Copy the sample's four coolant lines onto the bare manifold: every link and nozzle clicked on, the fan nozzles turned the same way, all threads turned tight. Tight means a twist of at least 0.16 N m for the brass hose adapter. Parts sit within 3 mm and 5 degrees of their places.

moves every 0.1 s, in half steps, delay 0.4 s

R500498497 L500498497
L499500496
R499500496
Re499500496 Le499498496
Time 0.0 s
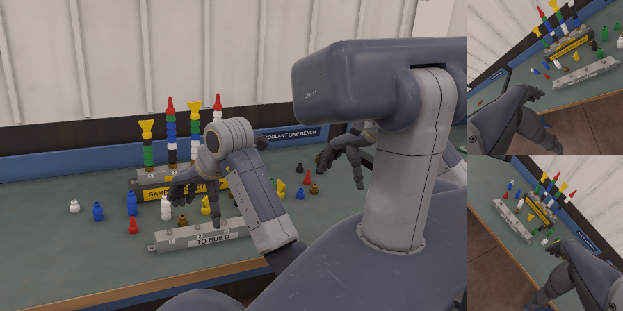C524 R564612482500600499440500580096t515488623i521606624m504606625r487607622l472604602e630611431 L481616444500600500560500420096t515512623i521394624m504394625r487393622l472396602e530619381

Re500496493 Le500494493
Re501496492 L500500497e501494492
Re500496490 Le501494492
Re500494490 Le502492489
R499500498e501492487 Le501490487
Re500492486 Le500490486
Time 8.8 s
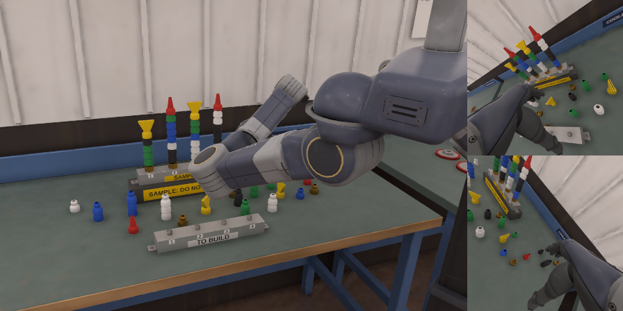C524 R593612578500600499428500570096t515488623i521606624m504606625r487607622l472604602e667601526 L516616529499600500572500430096t515512623i521394624m504394625r487393622l472396602e492594454

B505485503
L501498494 B503492502
hold
hold
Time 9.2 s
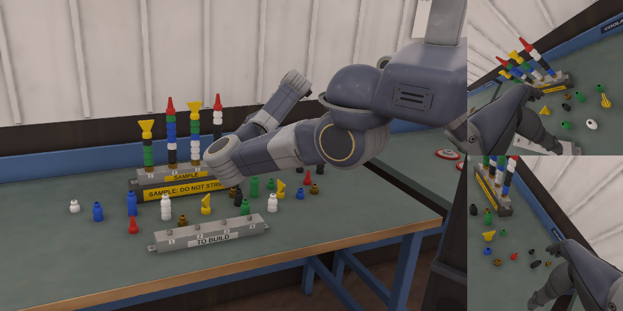C524 R596612592500600499427500568096t515488623i521606624m504606625r487607622l472604602e670601540 L520616541499600500573500432096t515512623i521394624m504394625r487393622l472396602e497594464

hold
hold
hold
hold
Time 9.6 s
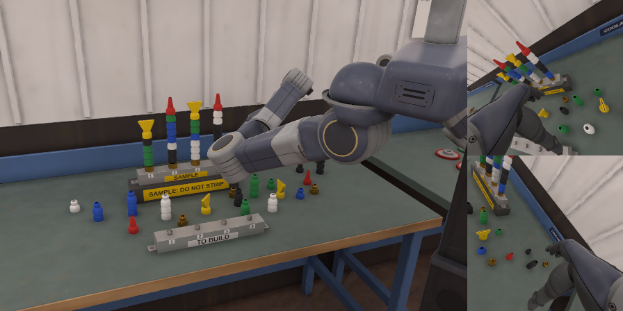C524 R596612595500600499426500568096t515488623i521606624m504606625r487607622l472604602e671601542 L521616544499600500574500432096t515512623i521394624m504394625r487393622l472396602e497594466

Lr500502500
Li501500500m501500500r500520501l501508504
Li502500500r501552487l503537506
Lm502500500r502563458l507561486
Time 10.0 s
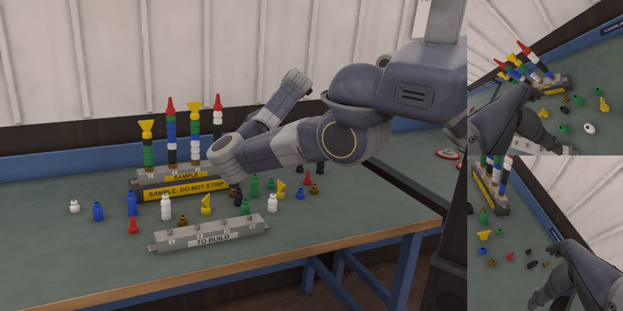C524 R596612595500600499426500568096t515488623i521606624m504606625r487607622l472604602e671602542 L521616543499600500574500432096t515512623i521394624m504394625r487393622l472396602e498594466

Li502500500r502544447l507556457
Lr502516459l505528452
Lr501502485l501504470
Lr500500498l500499493
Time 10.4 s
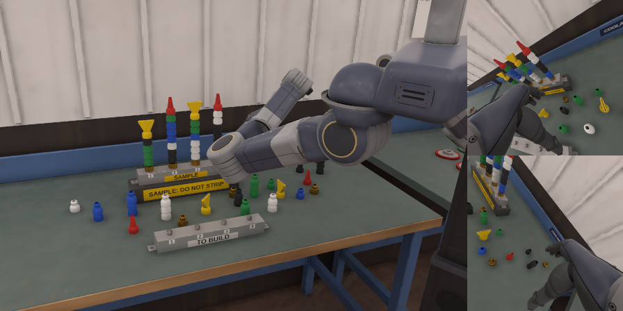C524 R596612595500600499426500568096t515488623i521606624m504606625r487607622l472604602e671602542 L520616543499600500574500432096t515512623i522395624m505394625r488430618l473418609e498594466

Lr500500498l500500498
Rr500499500 Lr500500498l500500498
Ri501500500m501500500r500480501l501492504 Lr500500498l500500498
Ri502500500m502500500r501448487l503463506 Lr500500498
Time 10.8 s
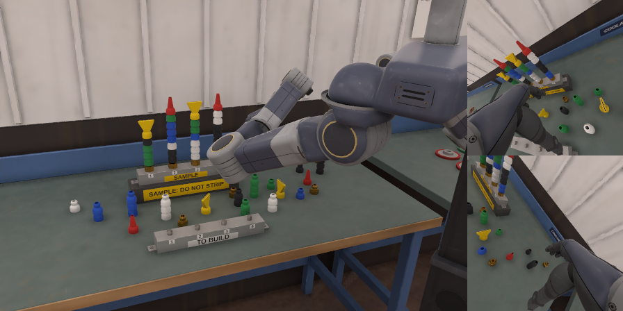C524 R596612595500600499426500568096t515488623i521606624m504606625r487607622l472604602e671602542 L521616543499600500574500432096t515512623i524395624m506394625r490460570l479461561e498594466

Rr502437457l507439486
Ri502500500r502456447l507444457
Rr502484459l505472452
Rr501498485l501496470
Rr500500498l500501493
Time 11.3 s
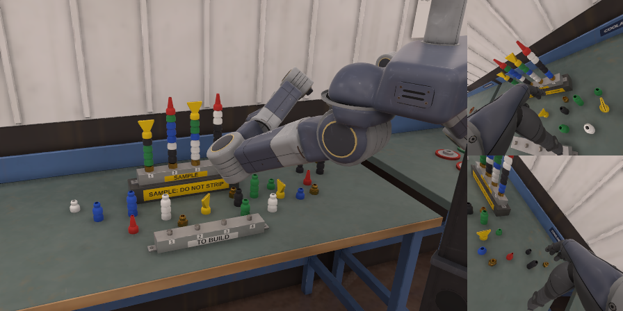C524 R596612595500600499426500568096t515488623i522605624m505606625r488570618l473582609e671602542 L521616543499600500574500432096t515512623i524395624m506394625r490460567l479461560e498594466

Rr500500498l500500498 L500498497t500496501i500507501m500504500
Rr500501497l500500498 L506488501500504500500t500488501i500515501m500512500
Rl500500498 L515480507501510502500t500489501i500514501m500512500
Rr500500498 L537498521500524503500t500487500i500511500m500512500
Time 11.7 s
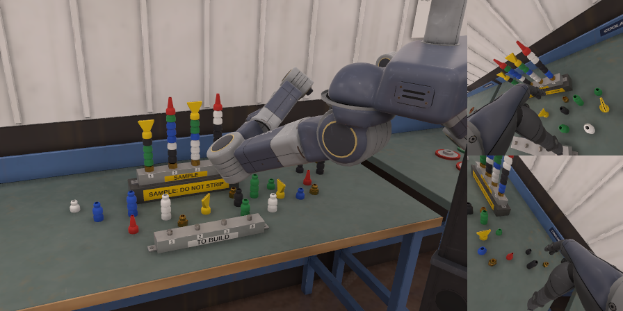C524 R596612595500600499426500568096t515488623i524605624m506606625r490540569l479539561e671602542 L521616543499600500574500432096t515512623i524395624m506394625r490460566l479461560e498594466

L559524535500538503500t500488500i500511500m500512500
L574546546501548504500t500487500i500511500m500512500
L583560552503552505500t500486500i500511500m500512500e523512515
L587566554505556507500t500488500i500506500m500512500e524512517
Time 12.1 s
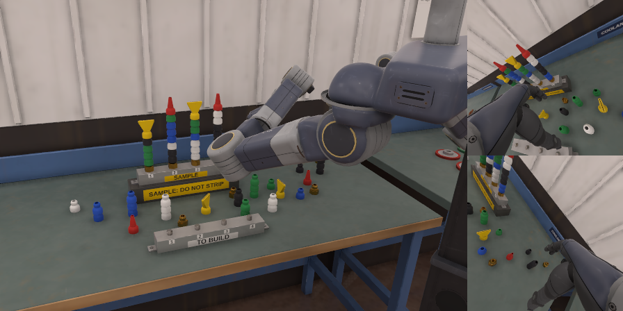C524 R596612595500600499426500568096t515488623i524605624m506606625r490541567l479539560e671601542 L523614545499600500569501428079t515501624i524409626m506405625r490460566l479461560e499593468

L584568553503556505500i500505500m500505500e530514518
L584570553505556504500t500498500i500504500m500505500e534514520
L584570553507556503500t500502500i500501500m500501500e536512523
L583572552507556503500t500491499i499506499m500507499r500500498l500500499e540510526
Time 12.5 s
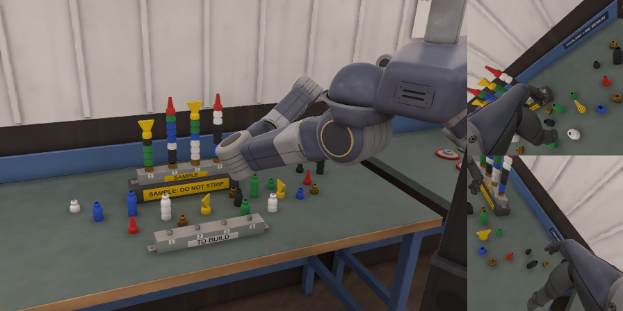C524 R596612595500600499426500568096t515488623i524605624m506606625r490540566l479539560e671601542 L540625556495600501539503408050t515486624i524422626m506419625r490460566l479461560e504595472

L578572548507552503500t500498500i500501500m500502500r500500499l500500499
L565568540506544501500t500490499i500506499m500505499
L551562530504534499500t500503500i500498500m500498500r500500501l500500501
L529548516504518499500l500500501
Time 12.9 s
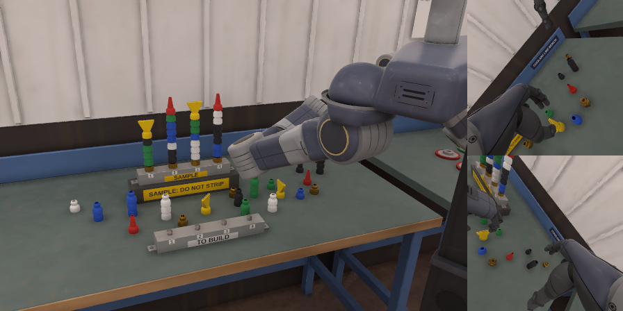C524 R596612595500600499426500568096t515488623i524605624m506606625r490540566l479539560e671602542 L558640569494600506497506400042t515482624i524426626m506425625r490460566l479461560e512597478

L510532503503506500500
L500520497
L500510497
L500504497
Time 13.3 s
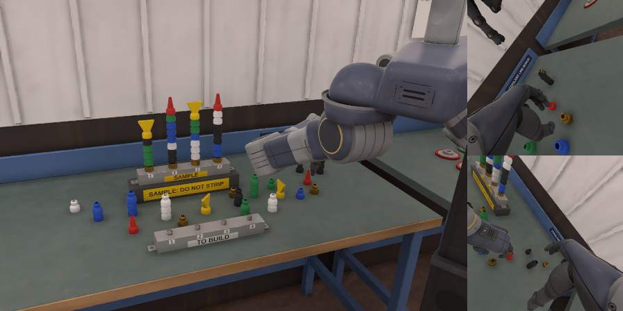C524 R596612595500600499426500568096t515488623i524605624m506606625r490540566l479539560e671601542 L572655577495599511467509406032t515476624i523429625m506428625r490460566l479461559e522599482

L500502497
L500500497500502500500
hold
hold
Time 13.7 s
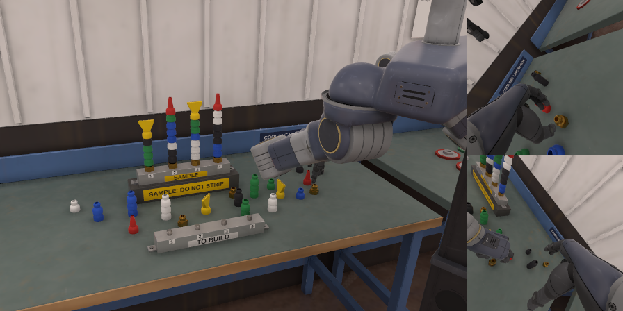C524 R596612595500600499426500568096t515488623i524605624m506606625r490540566l479539560e671601542 L572659578495599512466509406038t515480624i523427625m506427625r490460566l478461560e523600482

hold
hold
hold
L501496494
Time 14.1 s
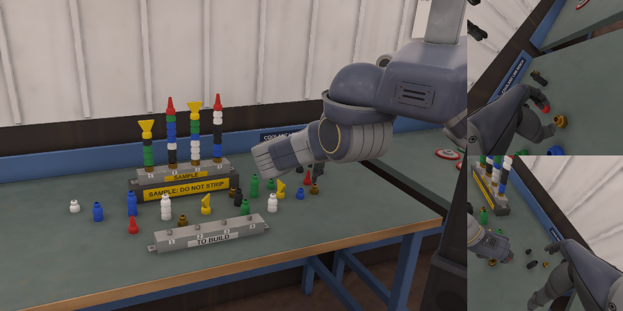C524 R596612595500600499426500568096t515488623i524605624m506606625r490540566l479539560e671601542 L572659578495599512465509407038t515480624i523427625m506427625r490460566l478461560e523600482

hold
L499498496
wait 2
L501514494t500496500i500503500m500503500
L500530493502500499500i500504500m500504500
L500538493t500496500
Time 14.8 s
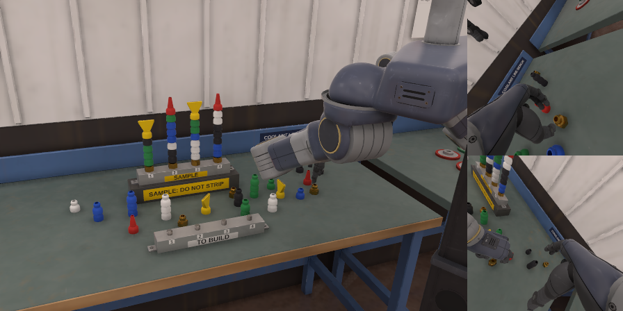C524 R596612595500600499426500568096t515488623i524605624m506606625r490540566l479539560e671601542 L572659577495599512465509407038t515480624i523427625m506427625r490460566l478461560e522600482

L499536496t500497500i500504500m500504500e510506500
L499526496t500497500i500504500m500504500
L500514497t500497500i500504500m500504500
L500506497t500497500i500504500m500504500
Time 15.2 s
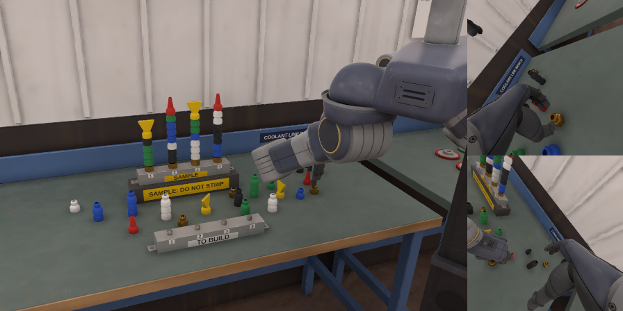C524 R596612595500600499426500568096t515488623i524605624m506606625r490540566l479539560e671601542 L572665577496599512465510407031t515476624i523430625m506430625r490460566l478461560e524603481

Lt500497500i500504500m500504500
Lt500501500i500504500m500504500
Li500504500m500504500
Li500504500m500504500
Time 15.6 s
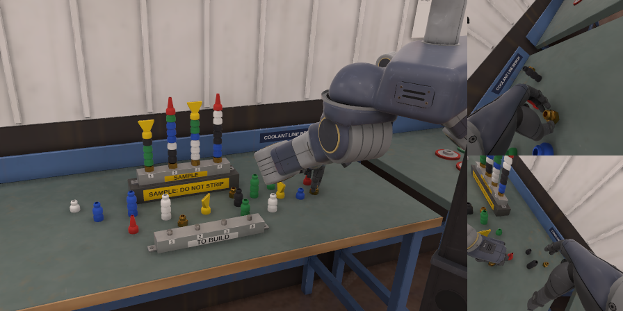C524 R596612595500600499426500568096t515488623i524605624m506606625r490540566l479539560e671601542 L572669577496599512465510407023t515473624i523435625m506435625r490460566l478461560e525603481

Li500499500m500504500
Lm500504500
Lm500504500
Lt500496499i500503499m500501499
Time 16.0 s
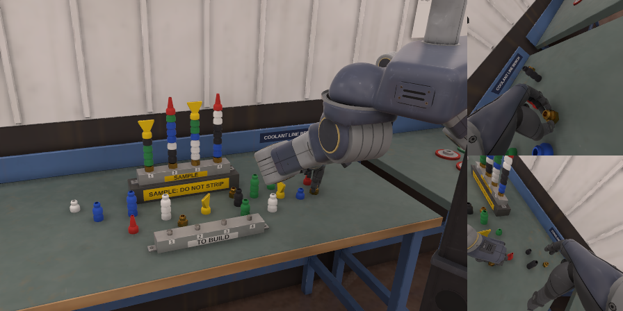C524 R596612595500600499426500568096t515488623i524605624m506606625r490540566l479539560e671601542 L572669577496599512465510407020t515474624i523439625m506439625r490460566l478461560e525603481

Lt500490498i500506499m500502498r500500498l501499498
Lm500502498r500500497
L500496497m500504498l501500497
L499478496t501492498i499505498m500506497r500500497l501500497
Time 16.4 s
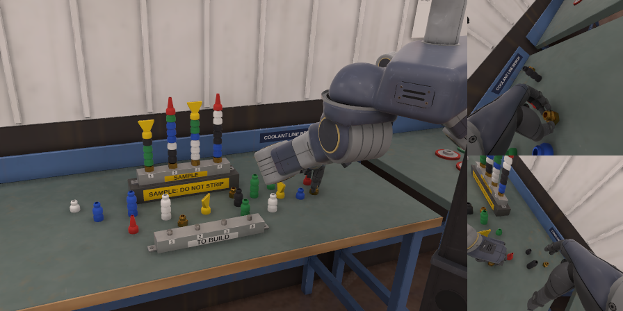C524 R596612595500600499426500568096t515488623i524605624m506606625r490540566l479539560e671601542 L572669577496599512465510407019t515474624i523437625m506442625r490460566l478461560e525603481

L498456494500498500500t501491498i499506498m500507497r500500497
L490432490500490500500t502489497r500500497l500500498
L477418477500480500500t502488497m500507497r500500497l500500498
L447428456500460500500t502486496i499506498m499508496l500500498e454498473
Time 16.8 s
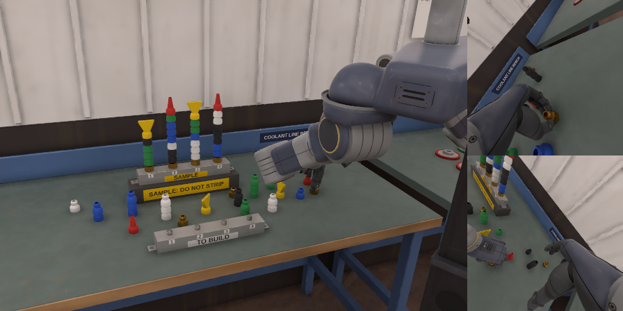C524 R596612595500600499426500568096t515488623i524605624m506606625r490540566l479539560e671602542 L572667577496599512465510407015t515471624i524440625m506441625r490460563l479461557e524603481

L421448436500438500500t501484496i498507498m499509496r500499497l500499498e454514459
L405466425500426500500t501484495i498508497l500499498e465526454
L403478422500422500500t501483495i498510497m500511495l500499498e479528456
L403486422500420500500r500499498e487526460
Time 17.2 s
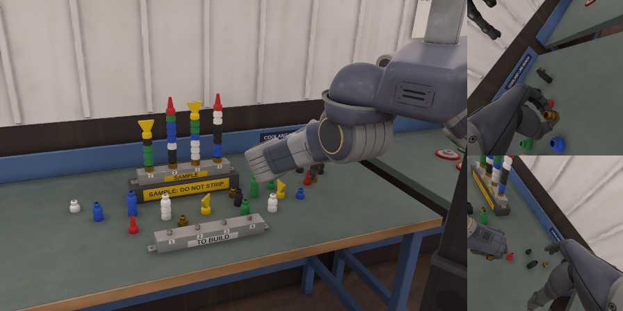C524 R596612595500600499426500568096t515488623i524605624m506606625r490540566l479539560e671601542 L566652572494599511482510402014t516470624i524441625m506441625r490460560l479460554e516602477

L401492423498420501500e491524467
L401494423498422501500e495522472
L400496421497422500500t502482495r499498499l500499499e496518473
L400498421497422500500e497516475
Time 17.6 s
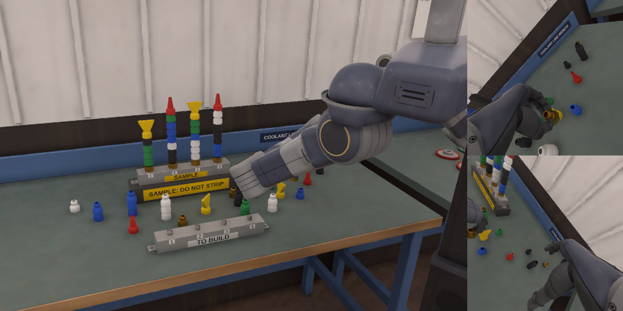C524 R596611595500600499426500568096t515488623i524605624m506606625r490540566l479539560e671601542 L544646556489599507538510408013t515470624i523441625m506442625r490459557l478459552e510608467

L402498420498422501500e497514478
L402500420498420501500e498510480
L404500423497424500500e497508482
L423500439497438500500e479488491
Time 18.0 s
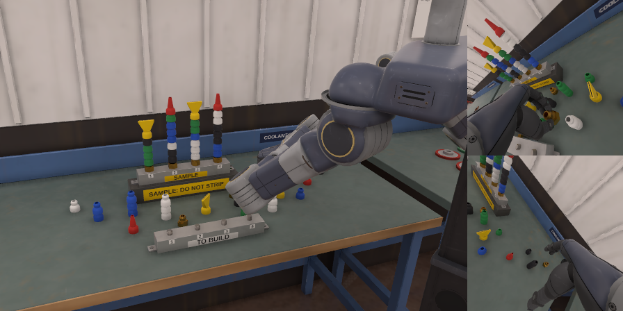C524 R596612595500600499426500568096t515488623i524605624m506606625r490540566l479539560e671601542 L522645539488599499583510445013t515470624i524442625m507442625r490458556l478458551e508612460

L443502454500454500500e433432506
L448502458498460501500e415400508
L442502453497456500500e435412502
L427502441499444498500e450426491
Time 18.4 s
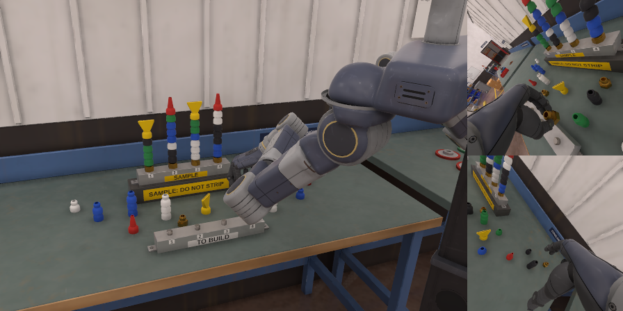C524 R596612595500600499426500568096t515488623i524605624m506606625r490540566l479539560e671602542 L503645524491599493600509496013t515470624i524442625m507442625r490457556l478458551e506613455

L412504430500432500500e457436481
L414512431500434500500e467450481
L428520443499444498500e478462486
L459524466499466498500e489476498
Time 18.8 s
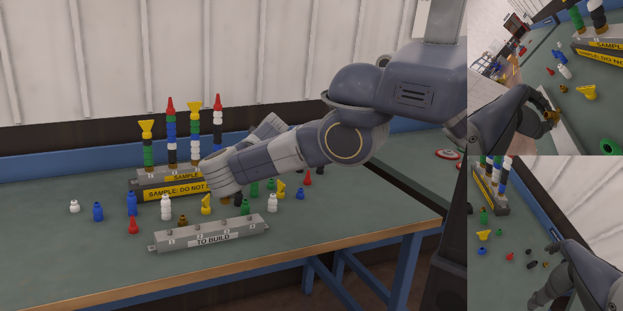C524 R596612595500600499426500568096t515488623i524605624m506606625r490540566l479539560e671602542 L489646514494599489594509531013t515470624i524442625m507442625r490457556l478458551e490594455

L486524488500488500500e499492506
L500520497t502485495i499508497m499510495
L502512499t501487497i499507498
L500506497t502485495i498508497
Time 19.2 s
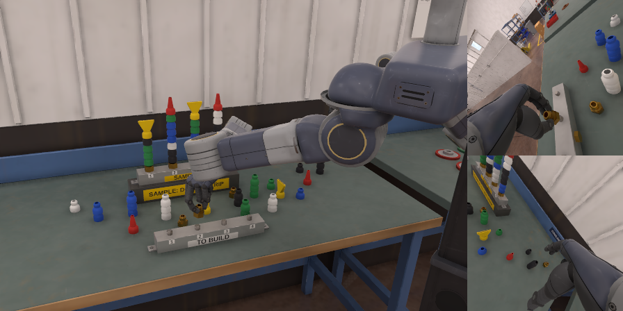C524 R596612595500600500426500568096t515488623i524605624m506606625r490540566l479539560e671602542 L474650502499599487574509566013t515470624i524442625m507442625r490457556l478458551e485586452

L499502496500500500500t502483495i498509497m499511495
Lt502482494
hold
hold
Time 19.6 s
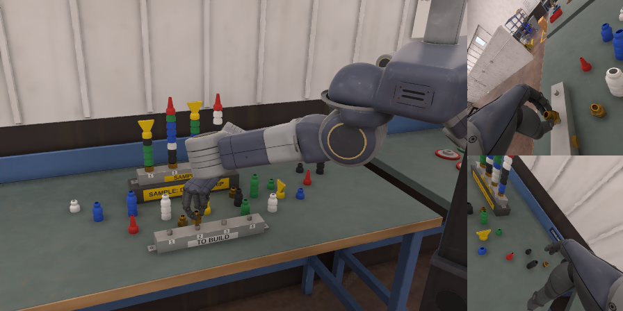C524 R596612595500600499426500568096t515488623i524605624m506606625r490540566l479539560e671602542 L474653502499599487574510567013t515470624i524442625m506442625r490457556l478458551e486587452

hold
Le506516498
Le511534492
Le515542494
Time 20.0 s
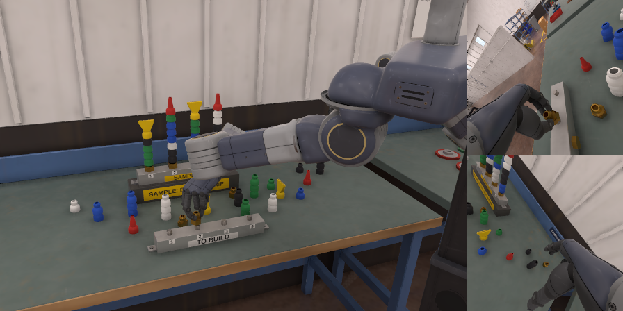C524 R596612595500600499426500568096t515488623i524605624m506606625r490540566l479539560e671602542 L474654502499599487574510567013t516470624i524441625m506442626r490457556l478458551e486587452

Le517540493
hold
hold
Li498510496
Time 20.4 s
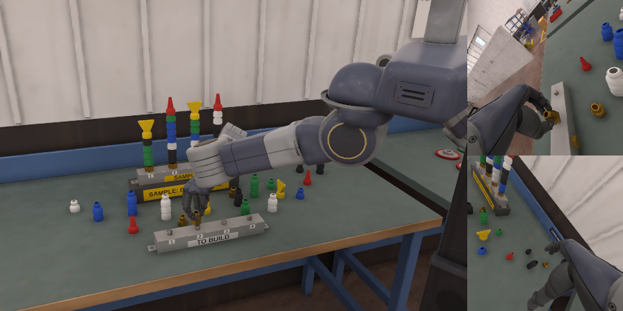C524 R596612595500600499426500568096t515488623i524605624m506606625r490540566l479539560e671602542 L474653502499599487574510567013t516470624i524441625m506442625r490457556l478458551e488593451

hold
hold
L503498498499500498500
L505498497495500496500
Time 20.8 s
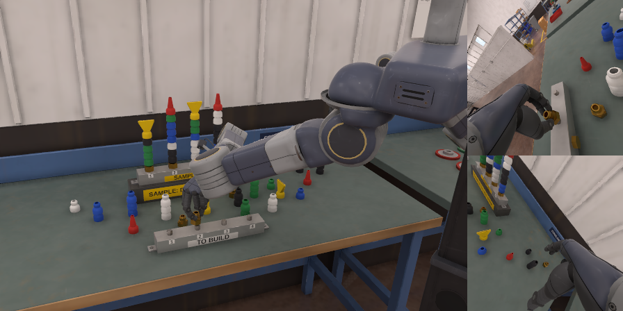C524 R596612595500600499426500568096t515488623i524605624m506606625r490540566l479539560e671601542 L474653502499599487574510567013t516470624i524441625m506442625r490457556l478458551e489595450

L505502497495500496500
L502506496
L502512496499500498500
L500514497
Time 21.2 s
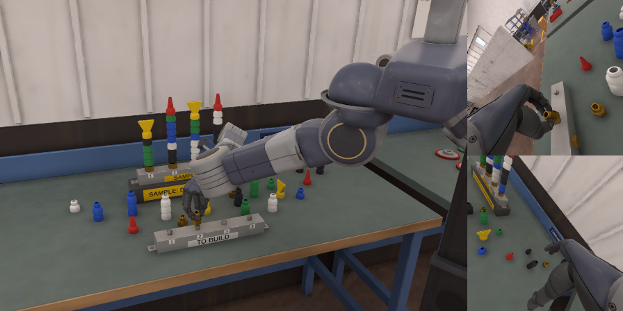C524 R596612595500600499426500568096t515488623i524605624m506606625r490540566l479539560e671601542 L474653502500599485574510567013t516470624i524442625m506443625r490457556l478458551e489595451

L500514497
L500512497
L500506497
L500502497500504500500
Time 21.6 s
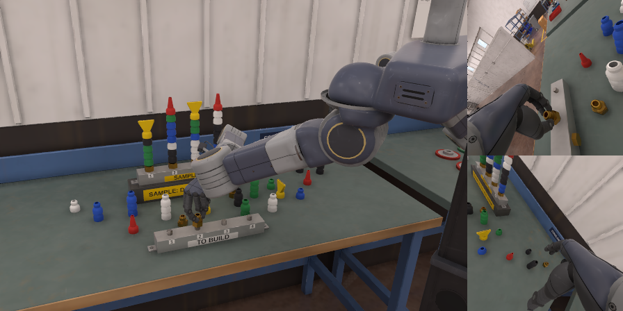C524 R596612595500600499426500568096t515488623i524605624m506606625r490540566l479539560e671601542 L475656502501599484574510567013t516470624i524442625m506443625r490457556l478458551e490596452

L502502499500522500500e491494487
L502502499500546500500
L499502498501574502500t500484495i498511496m500511494e472484446
L499502498501596502500
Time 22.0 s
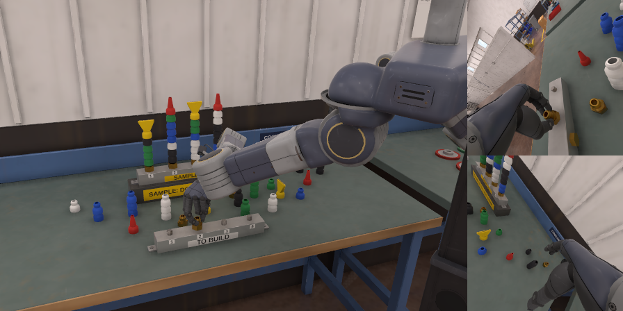C524 R596612595500600499426500568096t515488623i524605624m506606625r490540566l479539560e671601542 L475658502501599483575510566012t516469624i524441625m506443626r490457556l478458551e490597452

L499502498500606500500e463464413
L499502498500608500500e464448408
L499502498500608500500
L500502497500608500500t504482495e479432405
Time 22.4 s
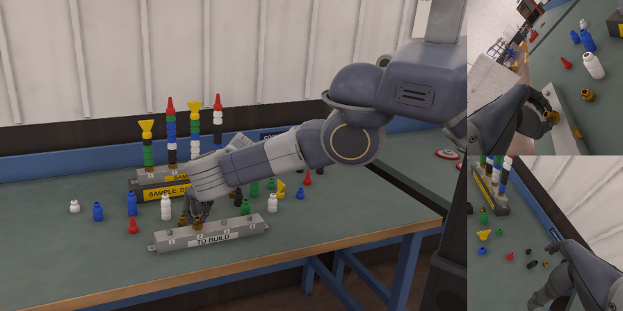C524 R596611595500600499426500568096t515488623i524605624m506606625r490540566l479539560e671601542 L474658502492599486597511520012t515470624i524442625m506442625r490457556l478458551e485594440

L500502497500606500500
L500502497500602500500
L500502497500598500500
L500504497501596502500
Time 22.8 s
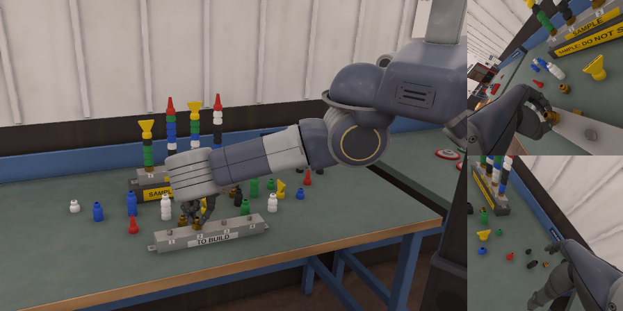C524 R596612595500600499426500568096t515488623i524605624m506606625r490540566l479539560e671602542 L474658502485599495582510443012t514470624i524443625m506443625r490457556l478458551e478581420

L500504497501594502500
L500502500501594502500e497422566
L498502501502596499500e499464562
L500502500500602500500e496520539
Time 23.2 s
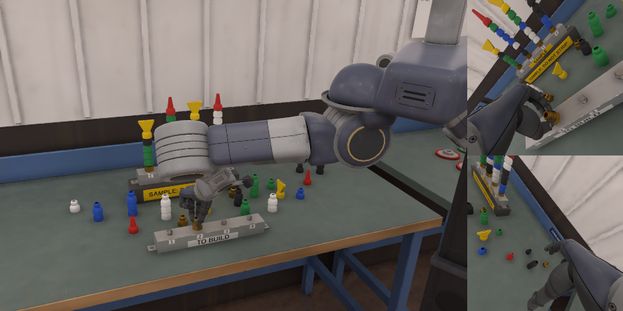C524 R596611594500600500426500568096t515488623i524605624m506606625r490540566l479539560e671602542 L474658502485599507521510403012t515470624i524443625m506443625r490457556l478458551e476562412

L500502500500606500500t502481494m499508496e495558531
Re502500499 L500502500500606500500e497582541
L499504498498606501500e505588563
L500504497498606501500t500482494i497511496m500506497
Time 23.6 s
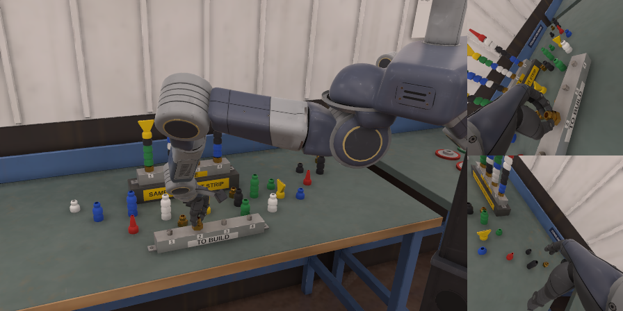C524 R596611595500600499426500568096t515488623i524605624m506606625r490540566l479539560e671602542 L474658503494599516450511414012t517471624i524443625m506445624r490457556l478458551e476553423

L500504497497598500500
L502504499497578500500
L502502499500552500500
L502502496500526500500t498483495
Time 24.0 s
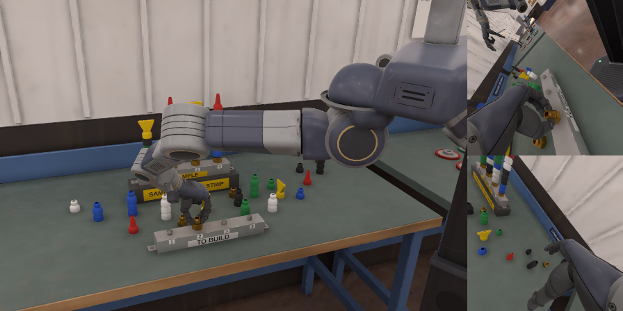C524 R596611595500600500426500568096t515488623i524605624m506606625r490540566l479539560e671601542 L475658502507599516403510477012t518470624i524441625m505445624r490457556l478458551e477569437

hold
hold
hold
L500504497t499489497i498507497m500503498
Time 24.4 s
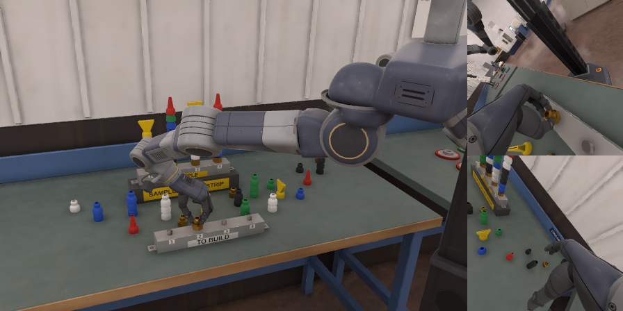C524 R596612595500600499426500568096t515488623i524605624m506606625r490540566l479539560e671601542 L475658502513599511402511517012t518470624i524441625m506445624r490457556l478458551e482574452

L500504497500498500500t500498500i500501500m500501500
Lt500501500i500499500m500499500
L500504497500496500500t500503500i500498500m500497500
L500504497500492500500t500504500i500496500m500496500
L500502497500484500500t500506500i500492500m500491500r500501501l500501501
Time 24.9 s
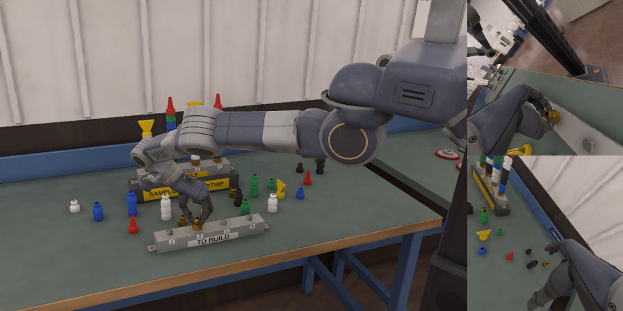C524 R596612595500600499426500568096t515488623i524605624m506606625r490540566l479539560e671601542 L475658502513599511402511518012t517470624i524441625m506445624r490457556l478458551e482574452

L500502497498460501500t499513500i500485500m500484501r500503503
L502502496497434502500t499510500r500502506l501502505
L502502496497412502500t499504500i500493500m501491501r500501504l501501504
L500500497497396502500i500499500r500500503l501501506
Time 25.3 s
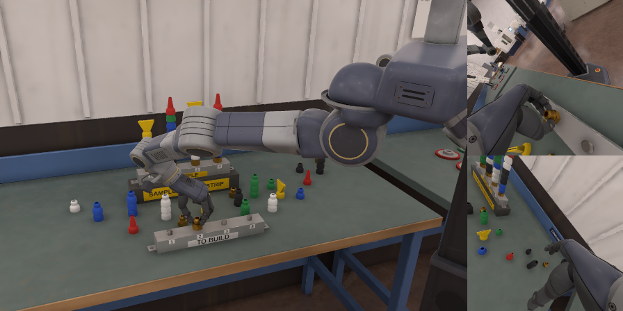C524 R596612595500600499426500568096t515488623i524605624m506606625r490540566l479539560e671601542 L475658502512599511401511513019t517474624i524438626m506441624r490457556l478458551e481573450

L502498499498390501500t499497500r500500502
L502500499499390498500r500500502l500501504
L502502499498390497500r500500502l500500502
L501500502498390497500r500500502
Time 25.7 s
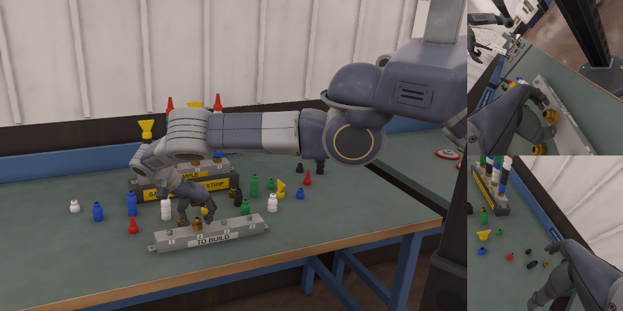C524 R596612595500600499426500568096t515488623i524605624m506606625r490540566l479539560e671601542 L475659502504599512409508460043t516483624i524424626m506426625r490460561l478460555e476567429

L502500503498390497500r500500502
L501502502499390496500r500500502
L500502500500390497500e511456592
L497500500500390497500e509496575
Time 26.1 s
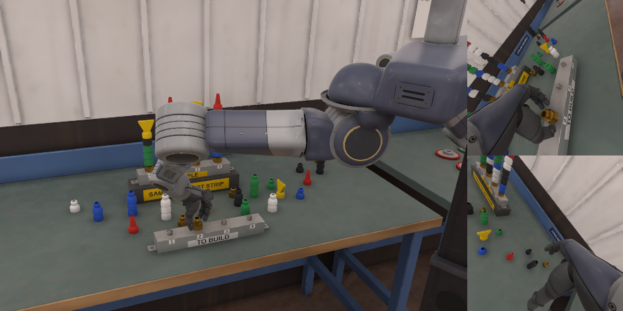C524 R596611594500600500426500568096t515488623i524605624m506606625r490540566l479539560e671601542 L474660502496600508469506405040t515481624i524425626m507426625r490460564l478461559e476557418

L498502497499390496500e497546534
L501504494501392494500e490602500
L503506493501392494500e494618499
L500504493501392494500
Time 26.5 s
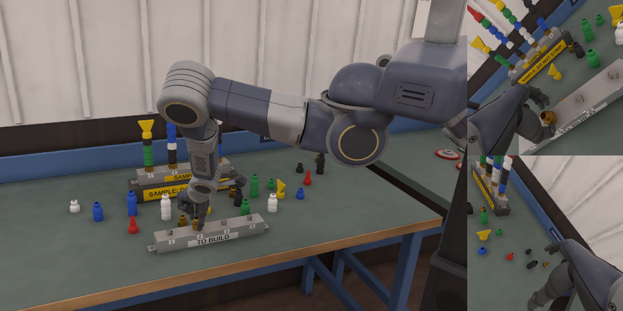C524 R596612595500600499426500568096t515488623i524605624m506606625r490540566l479539560e671601542 L474660503495600503551505414040t515481624i524425626m507426625r490460566l478461559e478548435

L500502497500404497500
R502500499 L503502500500424500500e517544552
L503502500500456500500
L502500499
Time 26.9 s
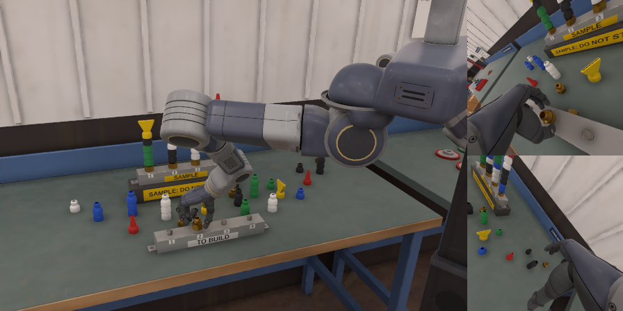C524 R596611595500600500426500568096t515488623i524605624m506606625r490540566l479539560e671601542 L474661502498600500598502480040t515481624i524425626m507426625r490460566l478461559e477569437

L500498497500498500500
hold
hold
hold
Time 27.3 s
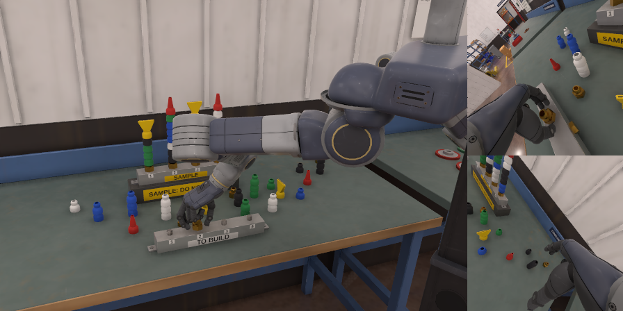C524 R596612595500600499426500568096t515488623i524605624m506606625r490540566l479539560e671601542 L474661502499600499596502526040t515481624i524425626m507426625r490460566l478461559e479575443

hold
hold
L500500497500496500500t500496500i500506500m500505500
L500500497500492500500
